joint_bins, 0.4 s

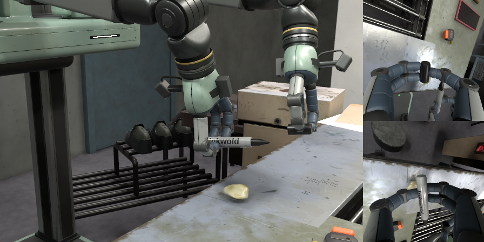R joints -1 81 197 22 -79 -107, 669 -69 88, 3 37 -93, -25 90 35, 10, tips 0 -15 130, 12 12 129, -12 12 129. L joints -6 84 263 20 -68 104, 783 12 115, 24 -34 -91, 17 -91 38, 11, tips 0 17 129, 12 -12 130, -12 -12 129. Torso joints 662. Camera 1060 -667 327, -60 76 -26, 78 62 0

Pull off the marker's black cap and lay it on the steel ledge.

127 123 156 67 127 156 0 128 128 127 128 129 129 128 128 128 126 120 127 78 108 145 0 128 128 128 128 128 128 128 128 128 128
